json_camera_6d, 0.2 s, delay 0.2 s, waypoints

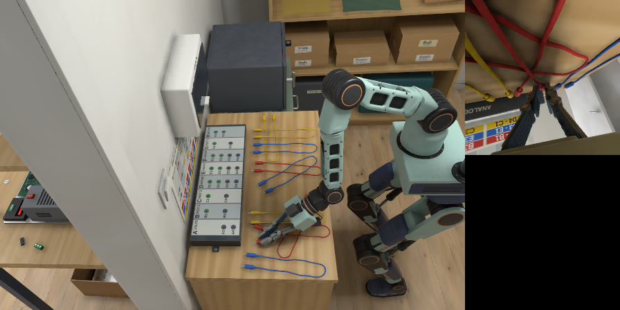R 114 284 1359, -73 60 32, 30 70 -65, 12. Base. Camera 2005, -10 -65 -75
{"arm": {"position": [0.114, 0.284, 1.359], "rotation": [0.620, 0.375, 0.690, 0.295, 0.703, -0.647], "gripper": 0.012}, "base": [0.000, 0.000, 0.000]}

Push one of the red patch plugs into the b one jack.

{"arm": {"position": [0.170, 0.254, 1.324], "rotation": [0.592, 0.198, 0.782, 0.385, 0.782, -0.490], "gripper": 0.000}, "base": [0.000, 0.000, 0.000]}
